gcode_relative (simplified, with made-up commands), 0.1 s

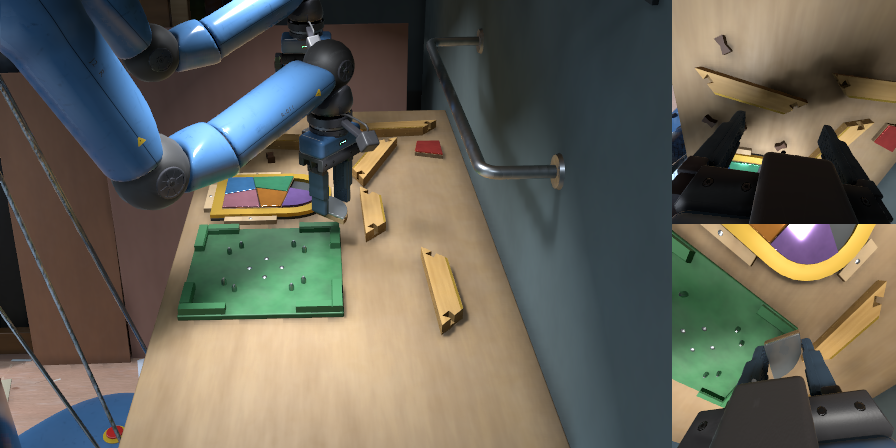R 496 -6 73, 0 -1 -100, 85 53 0, 45. L 567 351 111, 0 1 -100, 95 -30 0, 94. Base. Camera 168 -1032 668, 27 82 -51, 95 -32 -1

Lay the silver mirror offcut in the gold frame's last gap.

T1 G91 G1 X-0.1 Y25.0 Z-0.5 A-0.5 B0.1 C2.7 S36.7
